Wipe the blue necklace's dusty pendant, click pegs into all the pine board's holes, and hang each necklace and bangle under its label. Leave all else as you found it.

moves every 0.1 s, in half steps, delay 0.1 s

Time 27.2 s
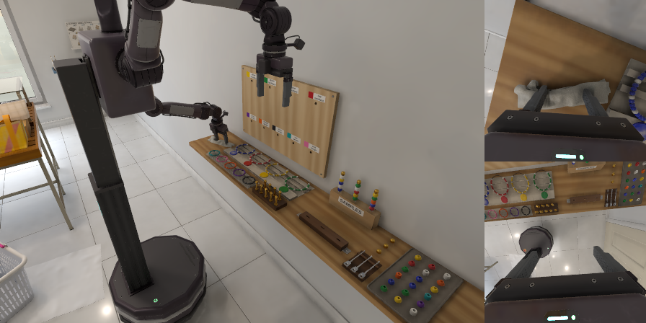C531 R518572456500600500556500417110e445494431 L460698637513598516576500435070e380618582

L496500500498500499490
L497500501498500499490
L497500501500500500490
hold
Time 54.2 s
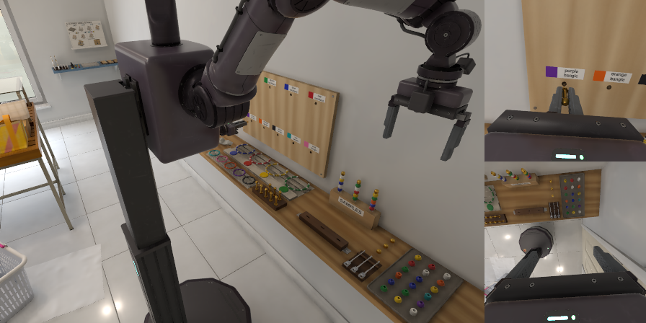C531 R584572377500600500557500418110e512494352 L497657615583500556556500417011e419620512

L513498510
L512498507
L510498506
L509498505
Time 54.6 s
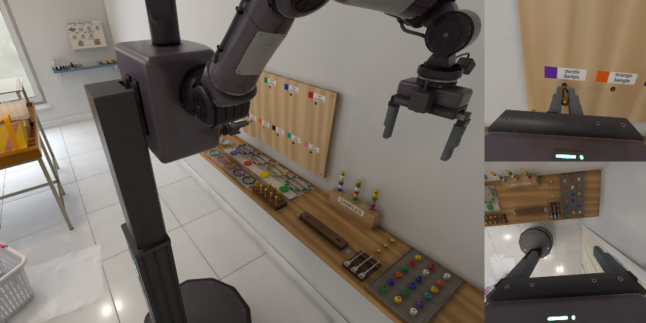C531 R584572377500600500557500418110e512494352 L500658617583500556556500417011e421618516

L506498506
L504498505
L504498505
hold
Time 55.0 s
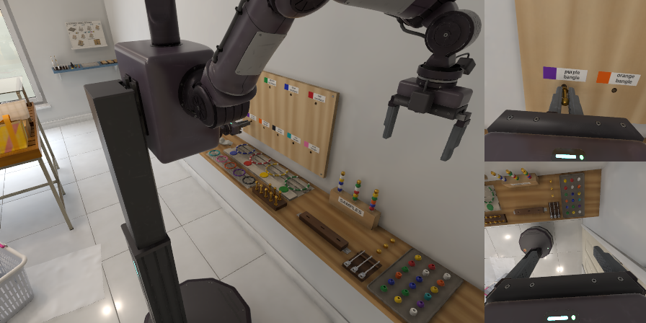C531 R584572377500600500557500418110e512494352 L502658618583500556556500417011e422617517

hold
L492498497
L482498491
L474498481
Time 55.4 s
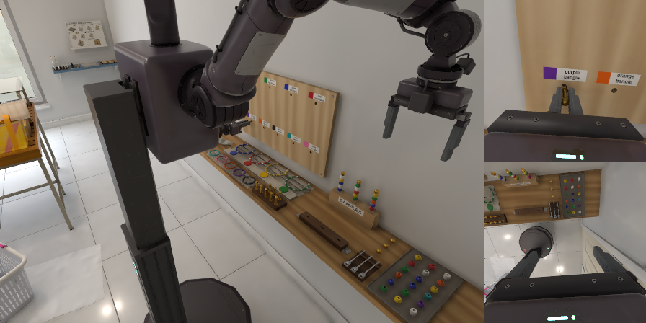C531 R584572377500600500557500418110e513494352 L501658618583500556556500417011e422618517

L470496479
L479498485
hold
hold
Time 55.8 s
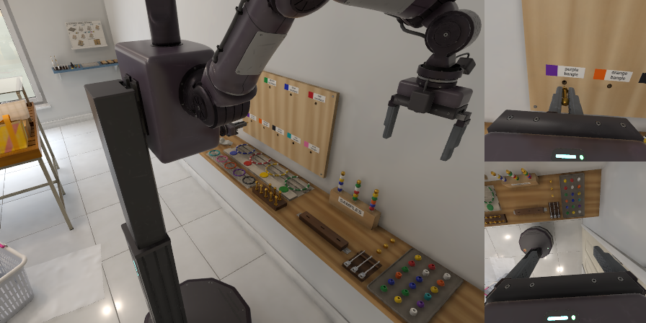C531 R584572377500600500557500418110e512494352 L497658614583500556556500417011e418620512

hold
hold
L509496505
L517494511
